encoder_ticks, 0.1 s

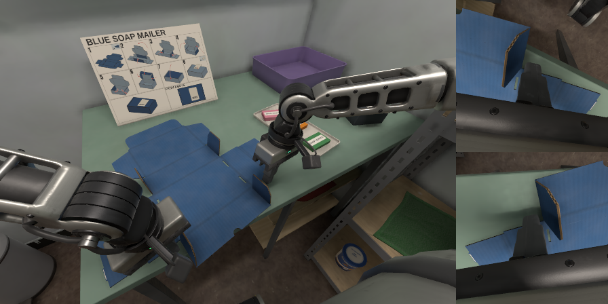R joints 98 62 -114 121 -89 68 -143, 357 -224 54, -4 14 -99, -32 94 15, 0. L joints 104 21 -119 132 -103 57 -48, 271 32 54, 5 -14 -99, -32 93 -15, 0. Torso joints 396. Base. Head -20 46. Camera 115 -28 451, 66 -24 -72, -34 -94 0
3162,2759,754,3420,1038,2824,426,0,3237,2282,692,3554,880,2692,1504,0,396,0,0,2048,1820,2568

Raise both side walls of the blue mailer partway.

3158,2748,760,3321,1051,2846,339,0,3263,2381,642,3579,896,2693,1410,0,397,0,0,2048,1821,2568
